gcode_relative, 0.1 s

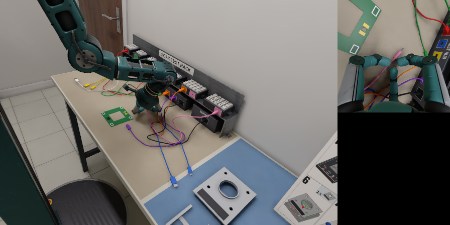R 400 -11 21, 28 47 -84, 95 -3 30, 17, tips 0 -17 136, 15 8 136, -14 8 136. Base. Camera -30 -603 554, 56 57 -60, 76 -64 9

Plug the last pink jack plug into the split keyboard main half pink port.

G91 G1 X2.0 Y3.8 Z-3.4 A-0.1 B0.5 C1.3 S16.1
M100 (thumb) 0.0 0.3 0.9
M100 (index) 0.0 -0.2 1.0
M100 (middle) -0.5 -0.2 1.0
